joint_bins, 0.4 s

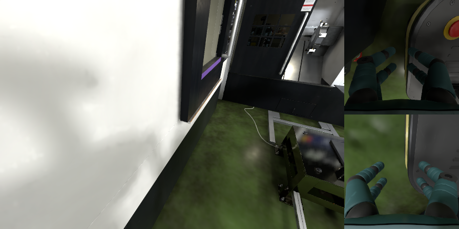R joints 8 15 -114 32 6 -15 17, 85 -234 290, 0 0 -100, 0 100 0, 63, tips 19 -40 131, 19 40 131, -19 40 131, -19 -40 131. L joints -12 13 -45 36 3 -18 134, 84 236 294, 0 0 -100, 0 -100 0, 22, tips 18 19 131, 19 -19 131, -19 -19 131, -19 19 131. Torso joints 593. Base. Head 0 34. Camera 137 0 1312, 83 0 -56, 0 -100 0

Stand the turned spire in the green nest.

128 128 128 128 128 128 128 144 128 128 128 128 128 128 128 128 128 128 128 128 128 128 128 128 128 128 128 50 128 128 128 128 128 128 128 128 128 128 128 128 128 186 90 125 128 128
